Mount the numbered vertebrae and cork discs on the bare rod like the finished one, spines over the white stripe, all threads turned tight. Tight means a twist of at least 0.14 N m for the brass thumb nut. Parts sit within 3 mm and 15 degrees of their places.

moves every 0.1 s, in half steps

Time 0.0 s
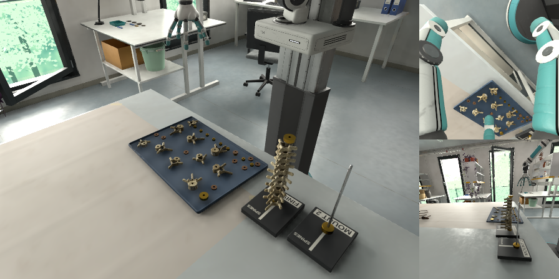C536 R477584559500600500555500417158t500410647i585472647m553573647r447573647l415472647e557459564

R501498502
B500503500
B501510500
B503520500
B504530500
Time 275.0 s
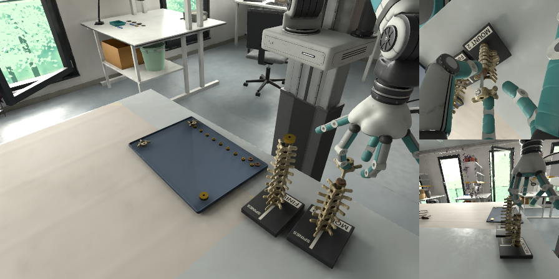C536 R577593357498600498430497429044t500471646i613463629m517523646r480526648l387463629e585493454

Rr489523505
hold
Rr490521504
hold
Rr491519504
Rr492519504
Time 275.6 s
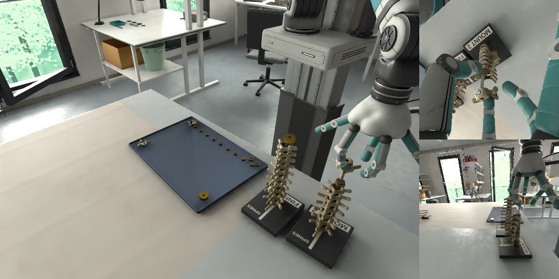C536 R577593357498600498430497429045t500471646i613463629m517523646r480527648l387463629e585493453

Rr492518504
Rr493517503
Rr493516503
R495512504r494515503
Rr495514504
R497508503r495513504
R498506504r496512503
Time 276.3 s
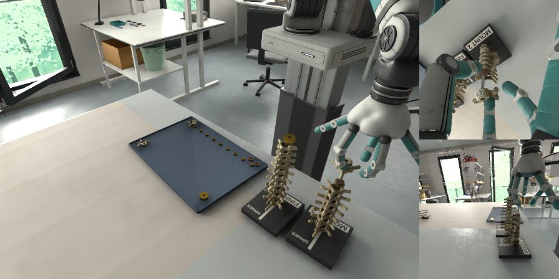C536 R577593357498600498430497429045t500471646i613463629m517523646r480528648l387463629e585493454

R498504504r496510503
Rr497509503
R497502503r498507502
R500500503r498506502
R500498503r499505502
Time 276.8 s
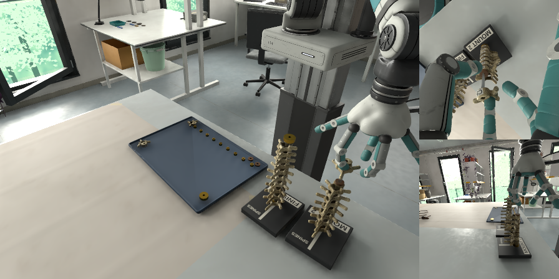C536 R577593357498600498430498429046t500471646i613463629m517523646r480529649l387463629e584492454

Rr499503501
Rr500502501
Rr501501500
Rr501500500
Rr502499499
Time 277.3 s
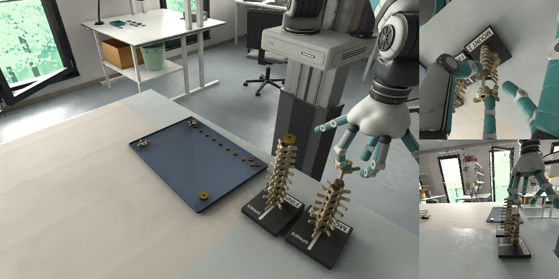C536 R577593357499600498430498429046t500471646i613463629m517523646r481529649l387463629e584492454

R501500504r502498499
R501502504r502497499
R504502505r502496498
R504504505r502495498
R504506505r503494498
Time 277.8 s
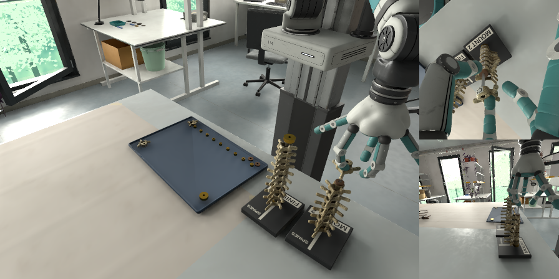C536 R577593357498600498430497429044t500471646i613463629m517523646r481528648l387463629e584492454

R501496504r503494498
Rr503493498
Rr503493498
Rr503493498
Rr503492497
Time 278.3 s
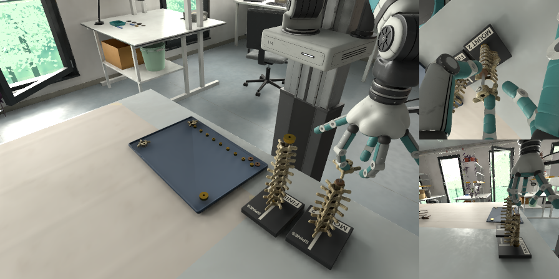C536 R577593357499600498430498429043t500471646i613463629m517523646r482526648l387463629e584492454

hold
R504498505r503491497
R504502505
R504506505r503491497
R504508505r503491497
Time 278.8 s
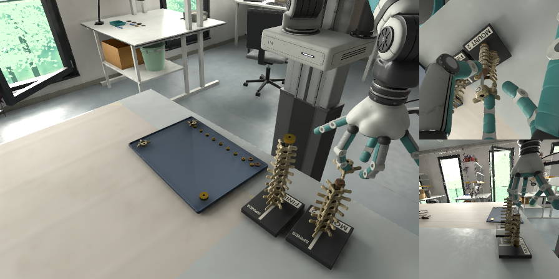C536 R577594357498600498430497429042t500471646i613463629m517523646r483524647l387463629e584492454

R505510506
R501498504500500500500
R502496506
hold
hold
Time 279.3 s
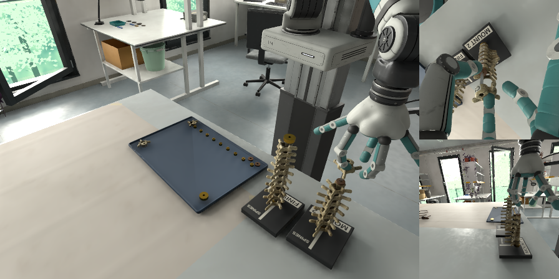C536 R577593357498600497430497428041t500471646i613463629m517523646r483523646l387463629e584492454

hold
hold
R504496505502500499500r502494498
R504494505
R502492506r502495498
